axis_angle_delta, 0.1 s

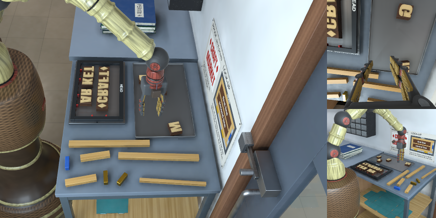R 668 -144 96, -1 0 -100, 98 19 -1, 57. Base. Camera 573 -1047 1197, 10 63 -77, 99 -5 9

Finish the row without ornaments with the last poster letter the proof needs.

position: 5.6 -2.1 -0.3; rotation: -0.17 -0.44 0.88 1.5
base: 0.0 0.0 0.0
